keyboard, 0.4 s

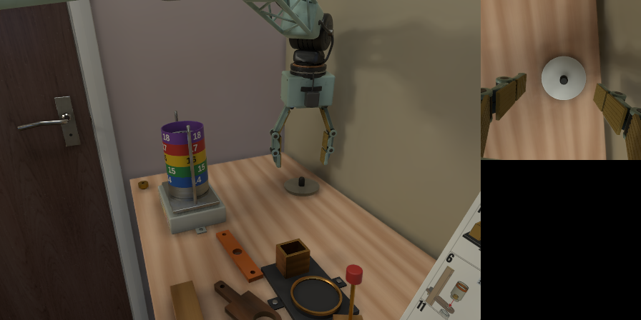R 159 374 892, -2 100 6, 99 2 10, 121. Camera 1273, -1 39 92, 100 3 0

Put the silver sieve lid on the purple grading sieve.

> d3 f17 w1
